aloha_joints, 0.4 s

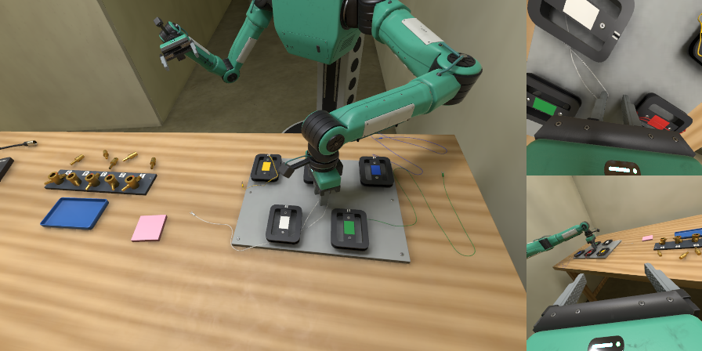R joints 26 27 8 114 -86 79 -26, 574 -230 185, 39 91 -16, 90 -41 -14, 110. L joints 78 58 -75 79 -98 93 167, 653 475 24, 1 0 -100, -54 -84 -1, 28. Torso joints 495. Camera 1005 723 586, -40 -55 -74, -71 70 -13
[1.359, 1.014, -1.301, 1.374, -1.704, 1.628, 2.909, 0.25, 0.450, 0.474, 0.143, 1.990, -1.502, 1.380, -0.455, 1.00, 0.495]

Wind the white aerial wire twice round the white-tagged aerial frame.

[1.368, 0.991, -1.304, 1.329, -1.714, 1.636, 2.887, 0.21, 0.451, 0.473, 0.141, 1.988, -1.503, 1.380, -0.455, 1.00, 0.495]
